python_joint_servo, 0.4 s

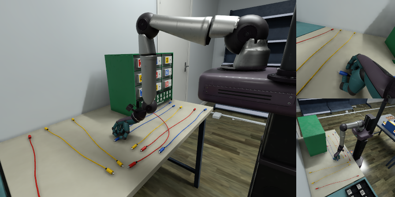R joints -12 80 1 100 -21 -48 43, 517 201 8, 2 52 -86, 100 1 3, 11, tips 17 28 106, 17 66 107, 6 43 74, -10 40 66, -21 39 60. Torso joints 866. Base. Camera -9 576 418, 61 -73 -31, -77 -63 -3
arm.servo_j([-0.215, 1.390, 0.013, 1.743, -0.374, -0.831, 0.754])
arm.gripper.move(0.011)
arm.move_thumb(0.017, 0.028, 0.106)
arm.move_index(0.017, 0.066, 0.107)
arm.move_middle(0.006, 0.043, 0.074)
arm.move_ring(-0.010, 0.040, 0.066)
arm.move_little(-0.021, 0.039, 0.060)
torso.move(0.866)
base.move(0.000, 0.000, 0.000)

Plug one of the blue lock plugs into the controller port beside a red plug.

arm.servo_j([-0.217, 1.436, 0.015, 1.703, -0.366, -0.837, 0.747])
